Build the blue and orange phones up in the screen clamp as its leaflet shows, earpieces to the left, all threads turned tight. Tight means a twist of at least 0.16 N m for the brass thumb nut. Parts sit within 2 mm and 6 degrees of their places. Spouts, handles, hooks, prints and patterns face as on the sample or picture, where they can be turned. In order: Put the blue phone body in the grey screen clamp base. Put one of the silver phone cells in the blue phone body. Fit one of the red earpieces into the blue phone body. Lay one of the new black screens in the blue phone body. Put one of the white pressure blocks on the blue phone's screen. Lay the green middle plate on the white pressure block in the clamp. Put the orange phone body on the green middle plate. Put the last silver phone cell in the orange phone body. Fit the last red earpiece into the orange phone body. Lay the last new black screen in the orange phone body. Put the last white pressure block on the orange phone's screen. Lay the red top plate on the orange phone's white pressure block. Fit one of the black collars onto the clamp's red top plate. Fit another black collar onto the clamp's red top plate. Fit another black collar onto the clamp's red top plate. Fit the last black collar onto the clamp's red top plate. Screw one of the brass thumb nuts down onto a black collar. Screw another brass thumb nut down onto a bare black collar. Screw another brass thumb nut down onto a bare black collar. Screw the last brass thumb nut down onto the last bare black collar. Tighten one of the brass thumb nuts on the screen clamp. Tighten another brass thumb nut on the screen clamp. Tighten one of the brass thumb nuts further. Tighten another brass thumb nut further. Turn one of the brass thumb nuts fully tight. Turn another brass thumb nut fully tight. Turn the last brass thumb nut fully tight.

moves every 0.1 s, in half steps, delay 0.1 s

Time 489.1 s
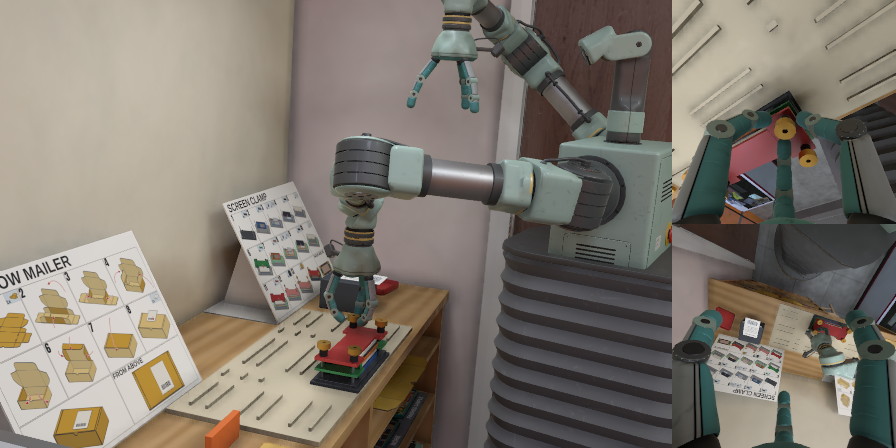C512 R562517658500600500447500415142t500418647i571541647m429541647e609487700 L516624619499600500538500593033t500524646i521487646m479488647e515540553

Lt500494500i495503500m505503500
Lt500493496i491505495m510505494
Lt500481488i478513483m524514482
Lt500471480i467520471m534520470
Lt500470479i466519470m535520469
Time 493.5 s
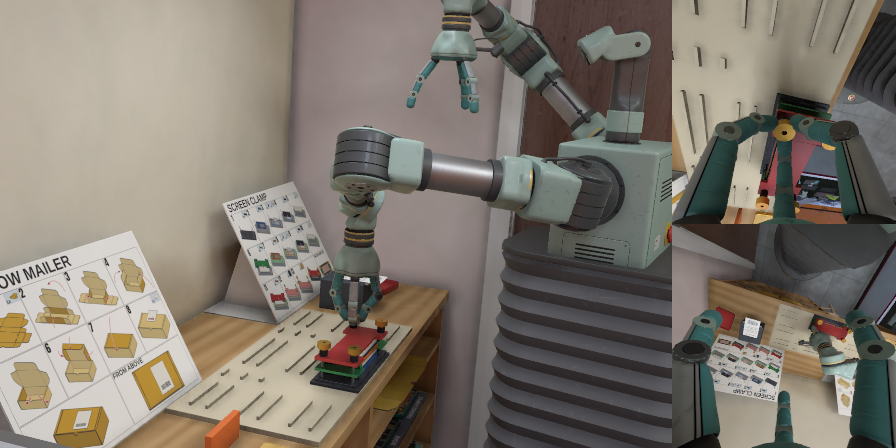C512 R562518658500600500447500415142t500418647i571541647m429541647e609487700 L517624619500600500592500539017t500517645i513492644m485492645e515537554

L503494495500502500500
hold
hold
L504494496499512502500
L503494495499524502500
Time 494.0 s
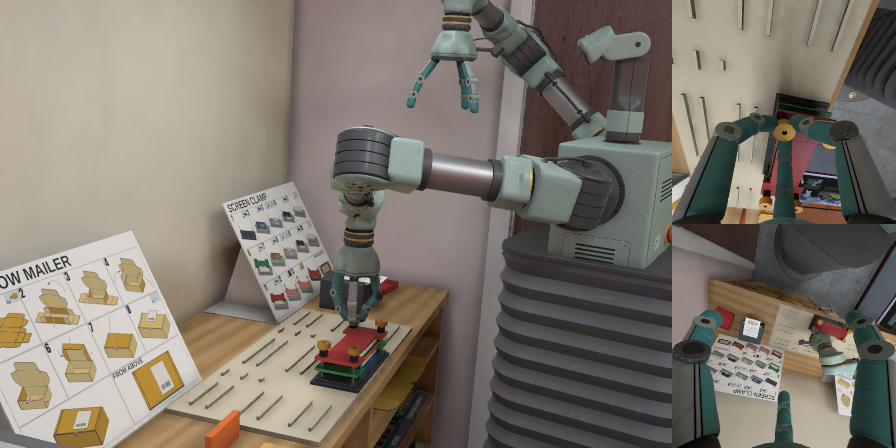C512 R562518658500600500447500415142t500418647i571541647m429541647e609487700 L517624619500600500593500537017t500517645i513492644m485492645e515537554

L503494495500532500500i467517473m535522468
L503494495500532500500
L503494495500522500500
Li469520473m536518468
Lt500474483i473528472m535505475
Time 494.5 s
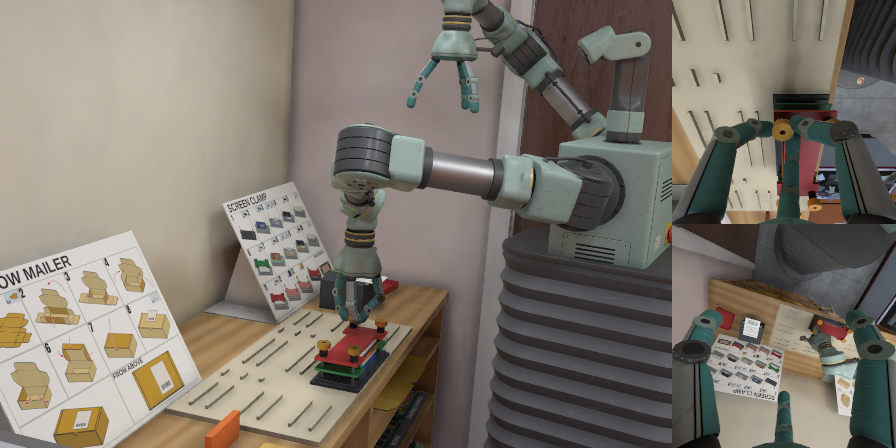C512 R562517658500600500447500415142t500418647i571541647m429541647e609487700 L517624619500600500598500518016t500515644i509485644m485504642e515536554

Lt499473483i479536473m527495485
Lt500474484i484531478m527501481
L496490498t500476485i487529481m525500483
L499486497t500481489i493526488m520497489
L501482498t500484492i496522492m516497492
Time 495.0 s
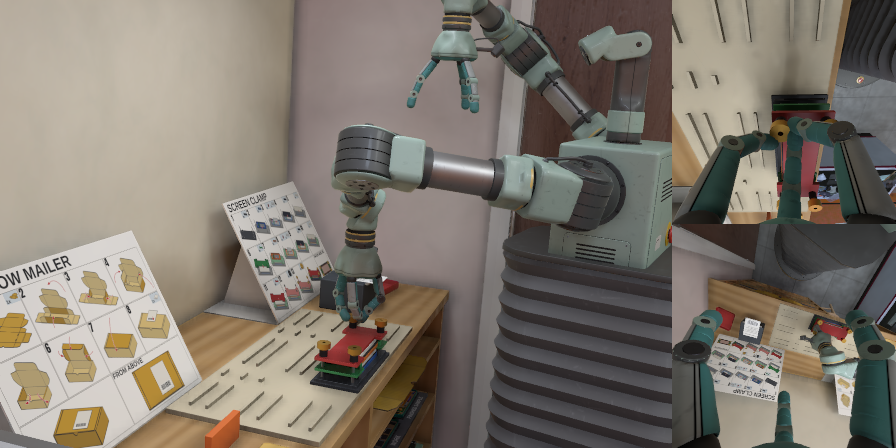C512 R562517658500600500447500415142t500418647i571541647m429541647e609487700 L517624619500600500599500517014t500513643i494481638m493511638e515536554

L501474498t500489495i500520495m511494496
L501470498t500499500i510514502m500488503
L500468500t500510502i522506506m486481507
L500474504t500512502i526502507m483481507
Lt500511502i524501505m484484505
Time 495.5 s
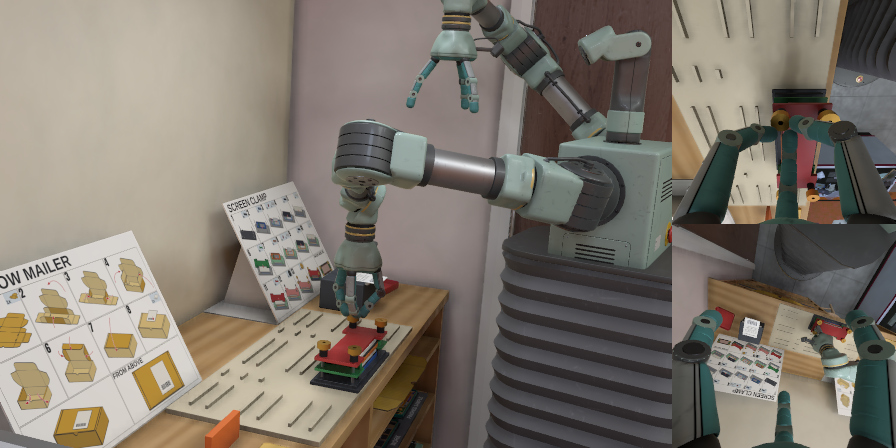C512 R561517657500600500447500415142t500418647i571541647m429541647e609487700 L517620618500600500598500518016t500518645i508486644m486498644e516534553

Lt500504501i511500502m494492502
Li503501500m500497500
Li499501500
Li498501500
Lm501500500
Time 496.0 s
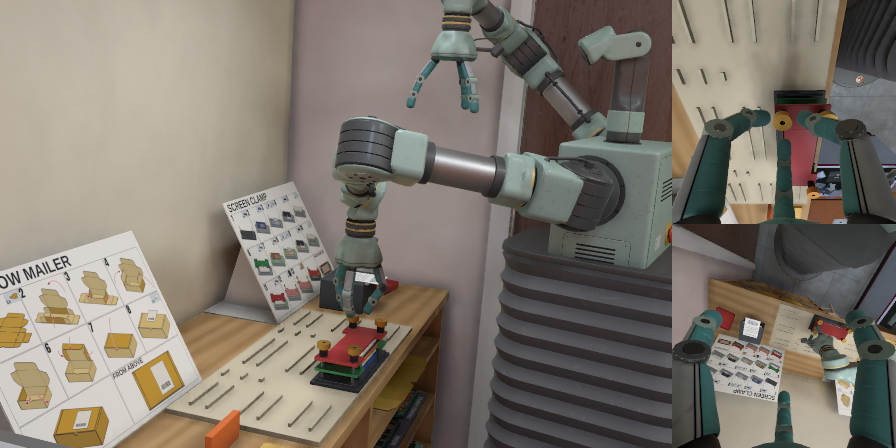C512 R562518658500600500447500415142t500418647i571541647m429541647e609487700 L517619619500600500599500517035t500525647i523487647m478487646e516533553

hold
hold
hold
hold
L502504501
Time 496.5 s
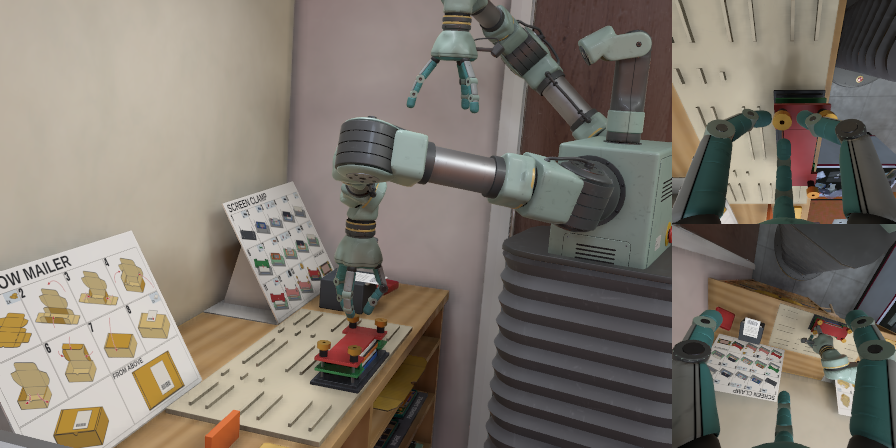C512 R562517658500600500447500415142t500418647i571541647m429541647e609487700 L517619619500600500598500517034t500525647i522488647m478487646e516533553

L501510503
L501516503
L501518503t500495500i496502500m503502500
L502514501t500488500i490506500m510506500
L503508499t500497499i497502499m502501499
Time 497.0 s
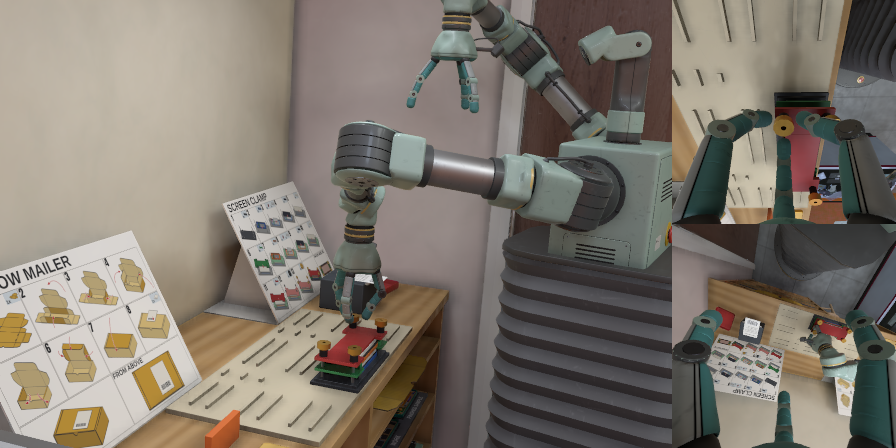C512 R562517658500600500447500415142t500418647i571541647m429541647e609487700 L517622619500600500598500517033t500524647i521488647m479488646e516535554

L504502500t500491496i489506495m511506495
Lt500487493i484509490m515509491
hold
Lt500489495i486508492
L503496499500508500500
L503496499500516500500i486508493
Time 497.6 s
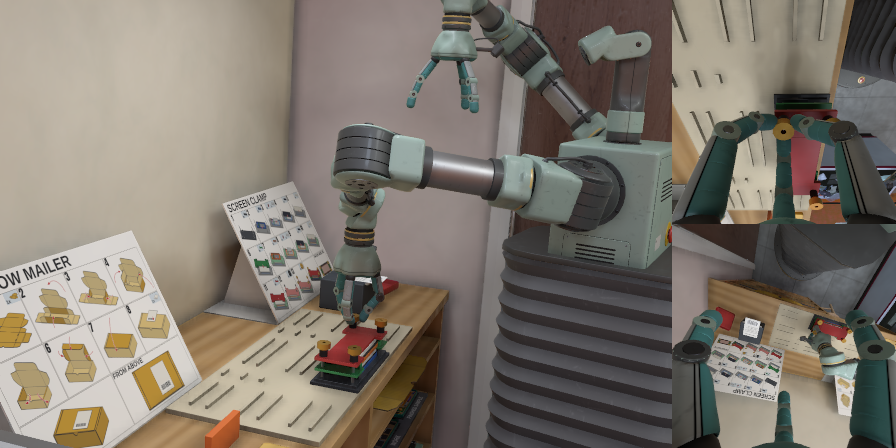C512 R562517658500600500447500415142t500418647i571541647m429541647e609487700 L517624619500600500598500517019t500517646i515491645m485491645e515536554

L503496499500520500500
L503496499499520502500
L503498499499514502500
hold
Lt500488494i484509491m515509491
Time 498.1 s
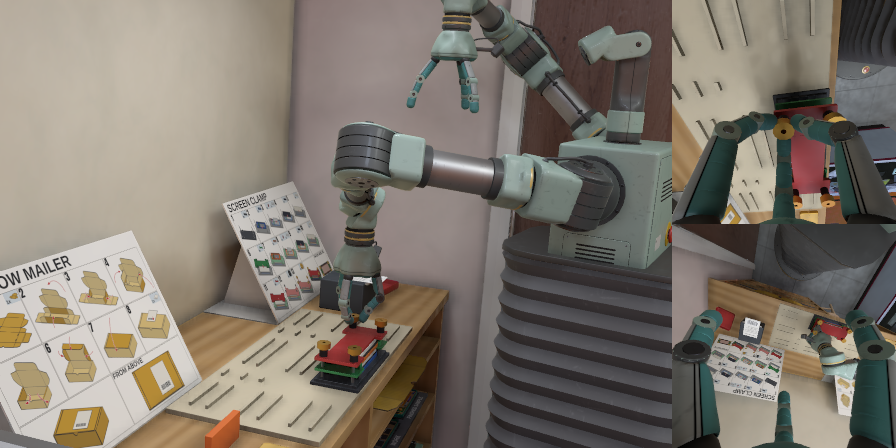C512 R562517658500600500447500415142t500418647i571541647m429541647e609487700 L517624619499600500600501504019t500517646i515492646m485491645e516535555

Lt500486493i481510489m518511490
Lt500488494i484509491m515509491
L503496499498502499500t500485493i480510489m518511489
L503496499498508499500t500484492i479511488m519512488
L503496499500516500500
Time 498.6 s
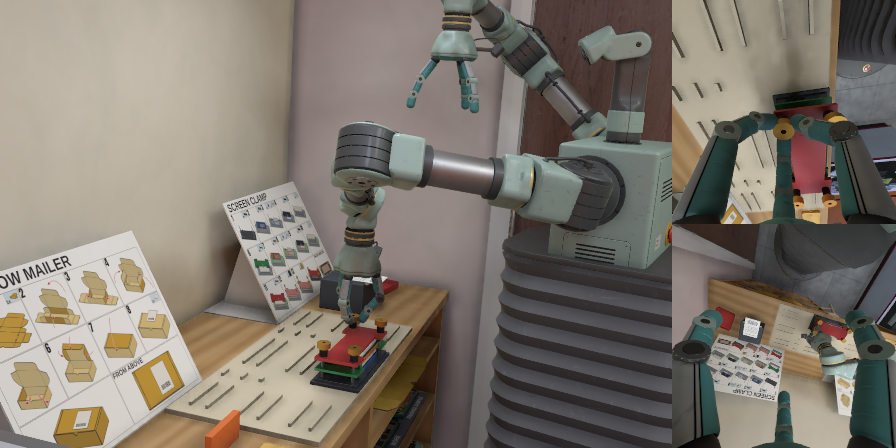C512 R562517658500600500447500415142t500418647i571541647m429541647e609487700 L517624619499600500600501503018t500517646i515492646m485491645e516535555

L503496499500520500500
L503496499500520500500
L503496499500514500500
hold
hold
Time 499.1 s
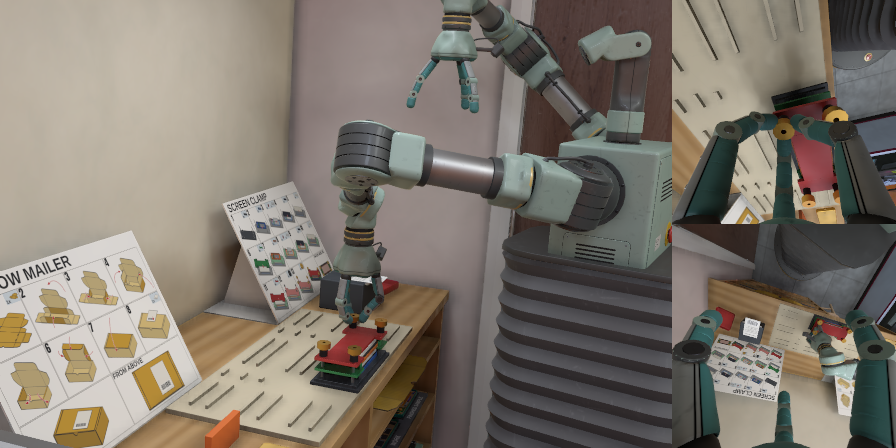C512 R562517658500600500447500415142t500418647i571541647m429541647e609487700 L517624619500600500600500491018t500517646i515492646m485492645e516534555

hold
L503496499500508500500
L503496499500516500500
L503496499499522502500e500492509
L503496499499520502500
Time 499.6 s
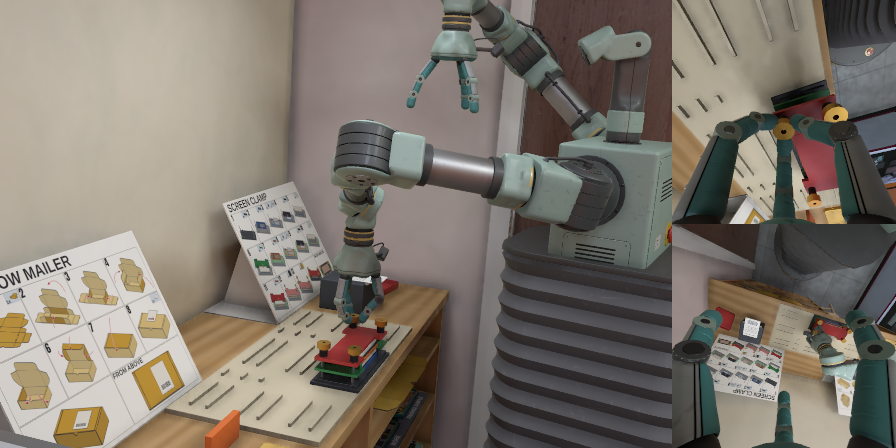C512 R562517658500600500447500415142t500418647i571541647m429541647e609487700 L517624619500600500599500484018t500517646i515492646m485492645e516534555

L503496499500514500500
hold
L503496499500502500500
hold
hold
L503496499500508500500
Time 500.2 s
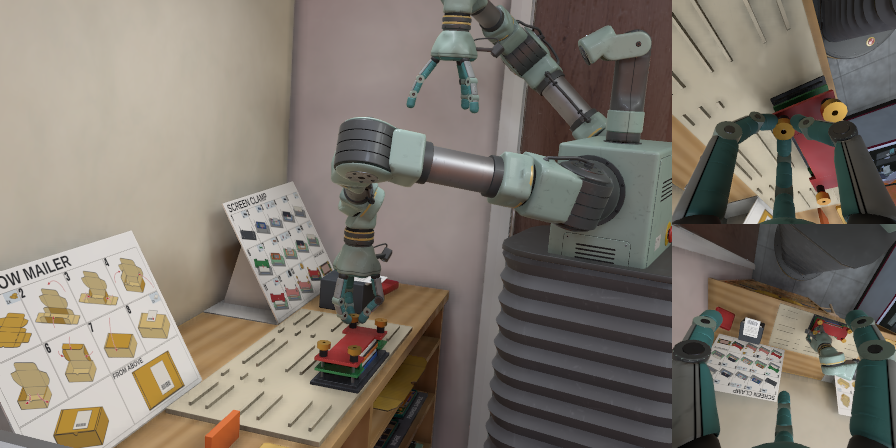C512 R562517658500600500447500415142t500418647i571541647m429541647e609487700 L517624619500600500597500476018t500517646i515492646m485492645e516533556

L503496499500516500500
L503496499500520500500
L503496499499520502500
L503496499499514502500
hold
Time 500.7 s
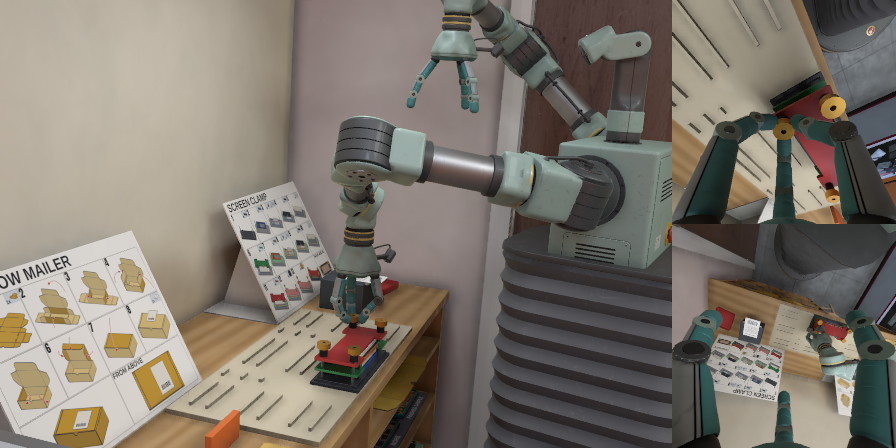C512 R562517658500600500447500415142t500418647i571541647m429541647e609487700 L517624619500600500594500466018t500517646i515492646m485492645e516533556

L503496499500502500500
hold
Li480510488m520512487
L503496499500502500500
L503496499500508500500
L503496499500514500500
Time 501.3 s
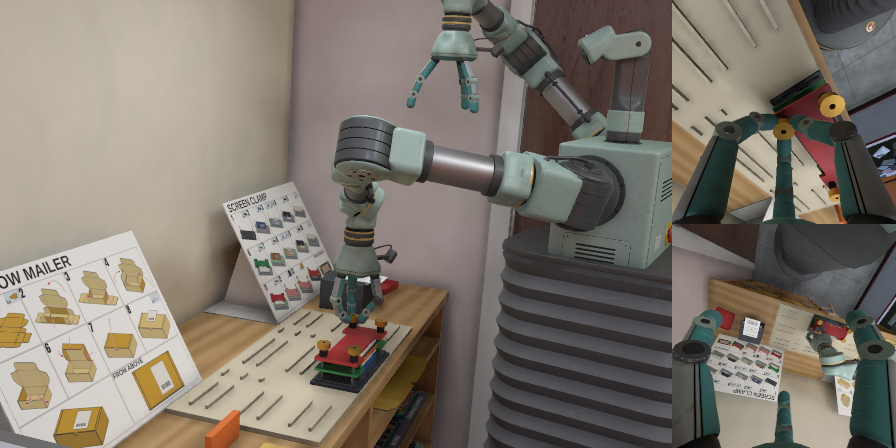C512 R562517658500600500447500415142t500418647i571541647m429541647e609487700 L517624619500600500592500462018t500517646i515492646m485492645e516533556

L503496499500520500500
L503496499499520502500
L502496501499514502500
hold
L500496500500502500500
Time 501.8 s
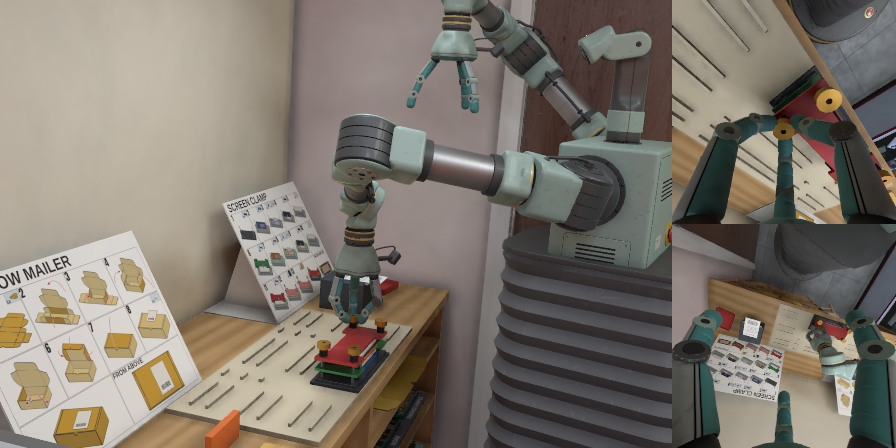C512 R562517658500600500447500415142t500418647i571541647m429541647e609487700 L517624619500600500587500451018t500517646i514490646m484493645e516532556

Lt500490496i488509493m516506492
Lt500489495i487510492m517506491
Lt500486494i484512490m520508489
L503498499500506500500t500484492i481513488m522509487
L503498499500510500500
L503498499500514500500i482513488
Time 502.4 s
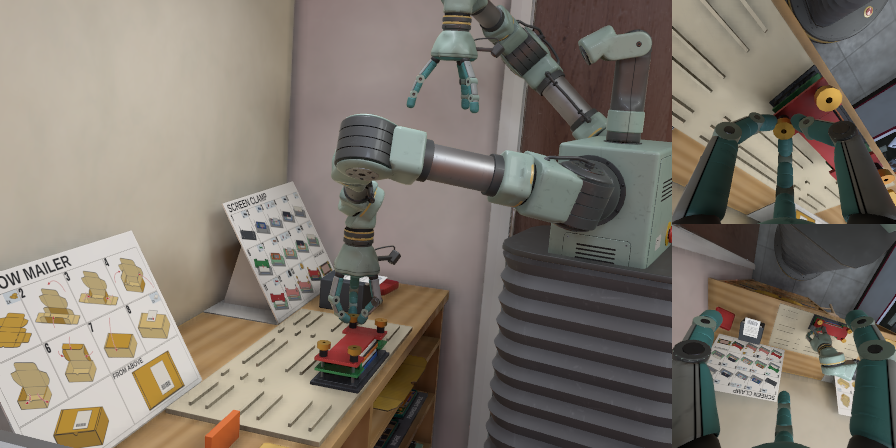C512 R562517658500600500447500415142t500418647i571541647m429541647e609487700 L517624619500600500586500450018t500517646i514491646m485493645e516532556

L502496501499512502500
L502496501499510502500
hold
Li482515488m522506488
hold
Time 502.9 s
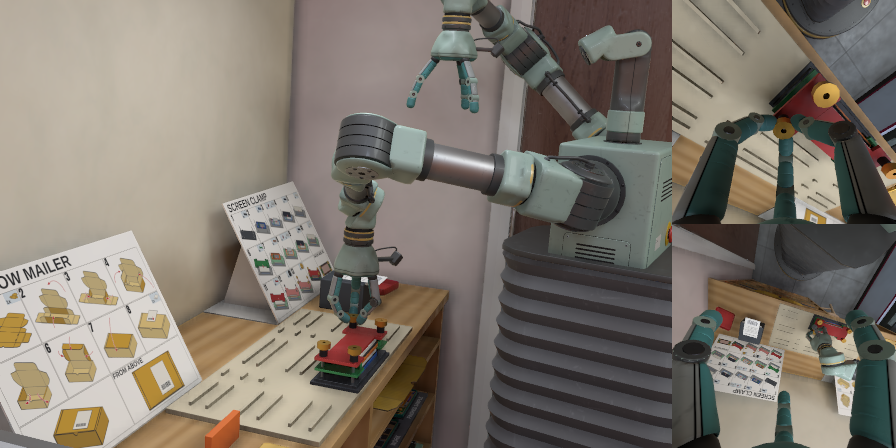C512 R562517658500600500447500415142t500418647i571541647m429541647e609487700 L516624619500600500582500443018t500517646i514490646m485494645e516532557

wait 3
L504496502i483516488m522505488
hold
hold
L504496502500504500500
L504496502500510500500
L504496502500514500500i483517487m523504487
L505496503500514500500
hold
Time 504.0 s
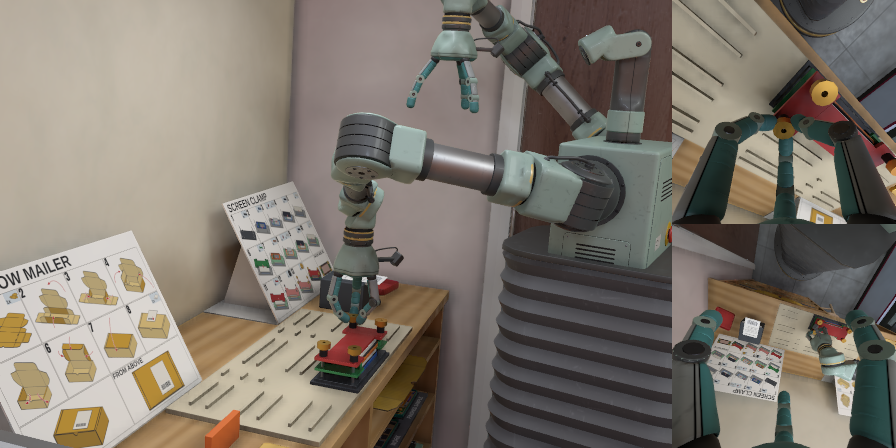C512 R562517658500600500447500415142t500418647i571541647m429541647e609487700 L516624619500600500579500438017t500517646i515491646m485494645e516532557

hold
hold
L505496503500506500500i484518487m524502487
L505496503500512500500
L505496503500516500500
L505496503500514500500
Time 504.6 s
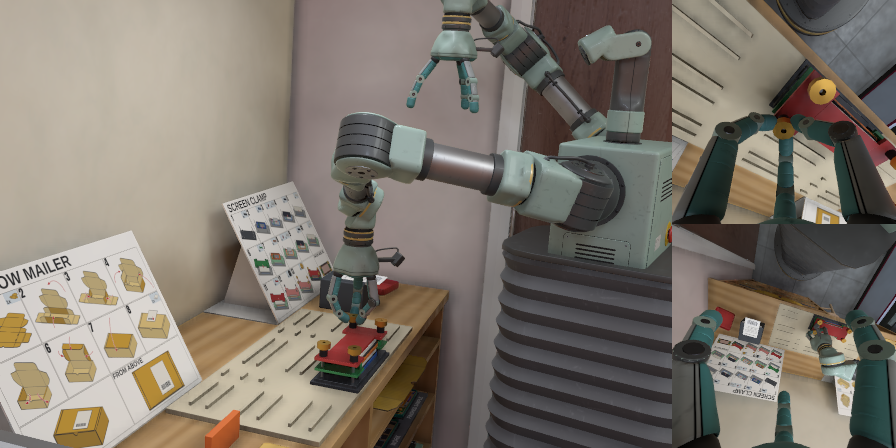C512 R562517658500600500447500415142t500418647i571541647m429541647e609487701 L516624619500600500576500435017t500517646i514491646m485494645e516531557

L505496503500510500500
Li485520487m525501487
hold
Lt499485492m526500487
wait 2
L505496503499506502500i485521487m526499487
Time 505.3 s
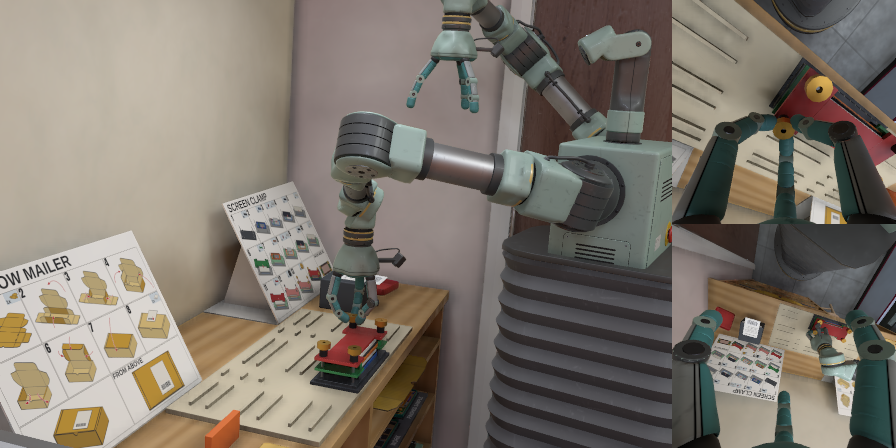C512 R562517658500600500447500415142t500418647i571541647m429541647e609487701 L516624619500600500571500430017t500517646i515491646m485495645e516531557

L505496503500510500500
L505496503500512500500
L505496503502510501500
L505496503502508501500t499485493m527498487
hold
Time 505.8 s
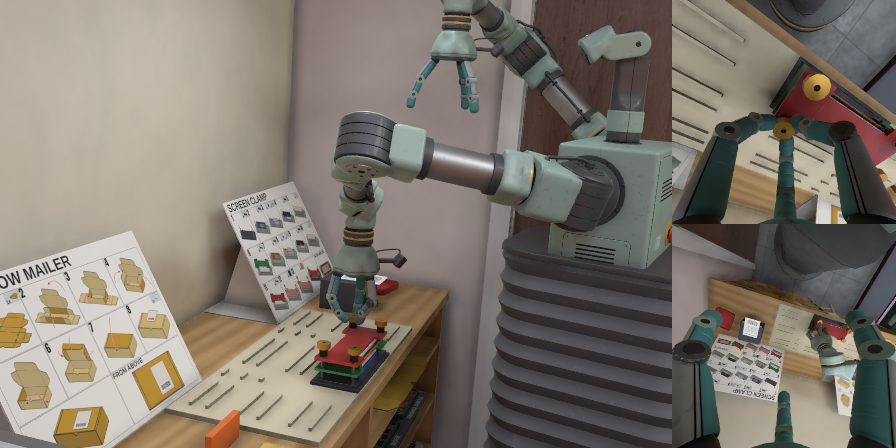C512 R562517658500600500447500415142t500418647i571541647m429541647e609487701 L516624619500600500568500427017t500517646i515491646m485495645e516531557

hold
Lt499486493i486522487m527497487
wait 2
L504496504499506502500
L504496504499510502500
L504496504500512500500t499485492i485523486
L504496504500512500500
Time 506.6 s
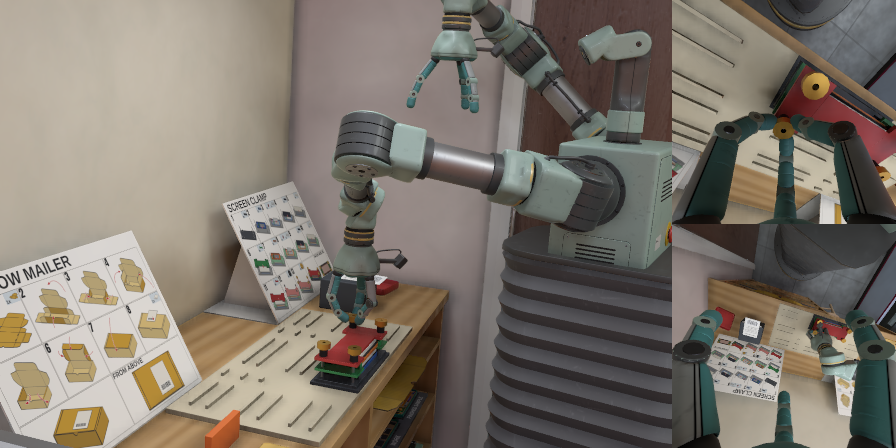C512 R562517658500600500447500415142t500418647i571541647m429541647e609487701 L516624619499600500566500425018t500517646i515491646m485495645e516531557

hold
hold
hold
L505498498t499483492i487520487m510510493
Lt499480490i485514488m492509504
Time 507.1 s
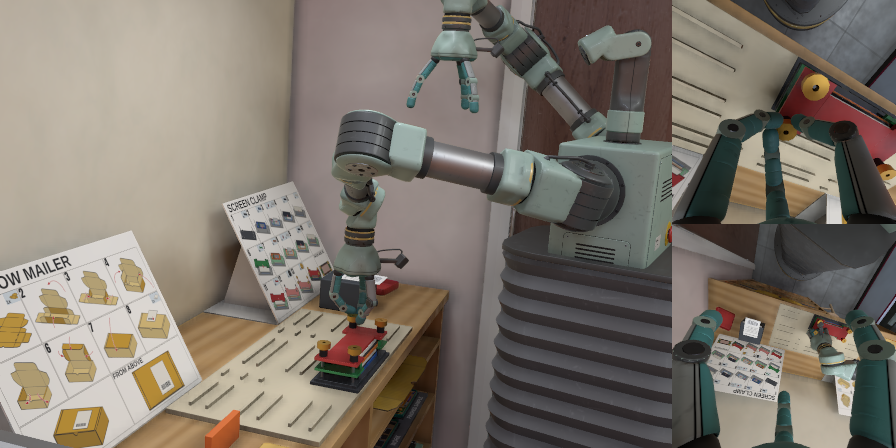C512 R562517658500600500447500415142t500418647i571541647m429541647e610487701 L517624619500600500562500422014t500516645i514504642m508489634e516531558

L497496501t500485493i485493496m492512503
L497492501t500489495i492489501m489510505
L497488501t500491496i495492502m489507506
L497484501t500494497i498491503m488506506
L496478500t500499499i504489505m484503507
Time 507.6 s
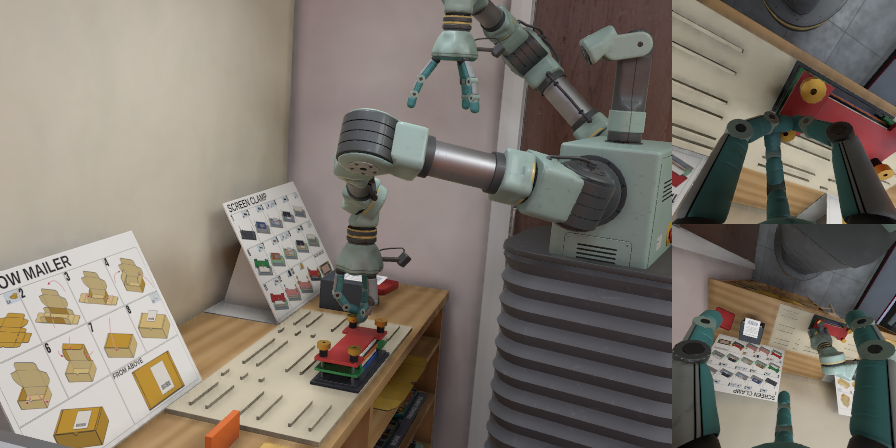C512 R562517658500600500447500415142t500418647i571541647m429541647e609487700 L518623620500600500561500421009t500515646i508507640m505488638e516530558

L495478497t500509501i514485506m477498508
L494480495t500510500i514485504m477497506
L500488496t500510501i510490503m485497503
Lt500504500i504495501m493500501
hold
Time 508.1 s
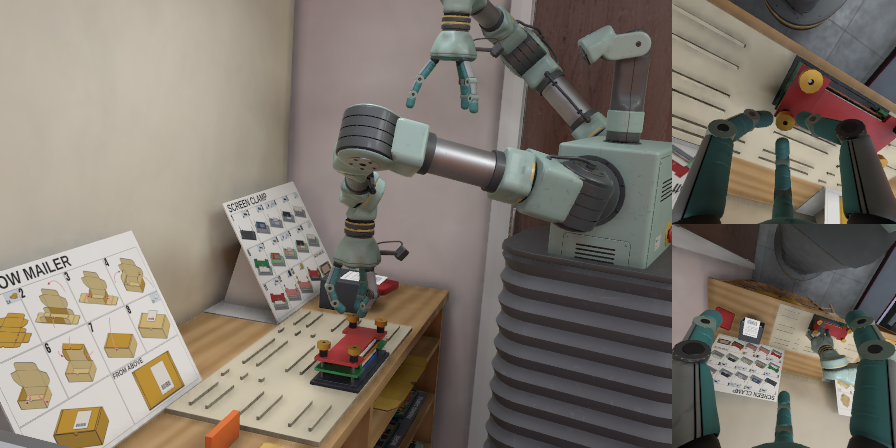C512 R561518657501600500447500415142t500418647i571541647m429541647e609487700 L516619619499600500562501421033t500525646i521488647m480487647e517528556

hold
hold
hold
hold
hold
hold
